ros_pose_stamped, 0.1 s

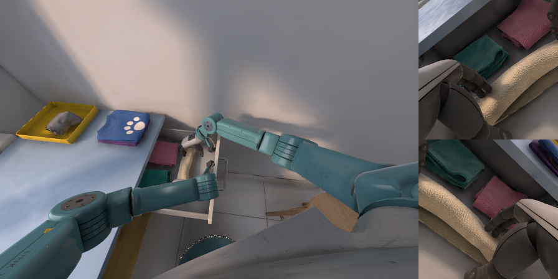R 546 -76 622, -10 -3 -99, 45 89 -7, 68, tips 15 5 125, 21 88 125, 4 89 125. L 396 -3 622, 10 -13 -99, -44 -89 7, 68, tips 15 -5 124, 21 -88 125, 4 -89 125. Base. Head -20 54. Camera 181 -25 1247, 55 -20 -81, -34 -94 0
right_pose: {position: {x: 0.5460, y: -0.0759, z: 0.6216}, orientation: {x: -0.231, y: -0.972, z: 0.027, w: 0.042}}
right_gripper: {position: 0.0681}
right_thumb: {thumb_x: 0.0148, thumb_y: 0.0055, thumb_z: 0.1246}
right_index: {index_x: 0.0210, index_y: 0.0884, index_z: 0.1254}
right_middle: {middle_x: 0.0040, middle_y: 0.0887, middle_z: 0.1250}
left_pose: {position: {x: 0.3961, y: -0.0035, z: 0.6218}, orientation: {x: 0.971, y: -0.226, z: 0.065, w: 0.051}}
left_gripper: {position: 0.0684}
left_thumb: {thumb_x: 0.0151, thumb_y: -0.0052, thumb_z: 0.1244}
left_index: {index_x: 0.0211, index_y: -0.0884, index_z: 0.1254}
left_middle: {middle_x: 0.0039, middle_y: -0.0886, middle_z: 0.1252}
base: {forward: 0.0000, left: 0.0000, turn_left: 0.000}
head: {pan: -0.351, tilt: 0.951}

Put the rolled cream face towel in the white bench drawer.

right_pose: {position: {x: 0.5472, y: -0.0749, z: 0.6308}, orientation: {x: -0.232, y: -0.971, z: 0.035, w: 0.043}}
right_gripper: {position: 0.0676}
right_index: {index_x: 0.0209, index_y: 0.0886, index_z: 0.1253}
right_middle: {middle_x: 0.0040, middle_y: 0.0887, middle_z: 0.1259}
left_pose: {position: {x: 0.3957, y: -0.0028, z: 0.6311}, orientation: {x: 0.971, y: -0.225, z: 0.065, w: 0.055}}
left_gripper: {position: 0.0678}
left_thumb: {thumb_x: 0.0152, thumb_y: -0.0052, thumb_z: 0.1244}
left_index: {index_x: 0.0210, index_y: -0.0886, index_z: 0.1253}
left_middle: {middle_x: 0.0039, middle_y: -0.0885, middle_z: 0.1253}
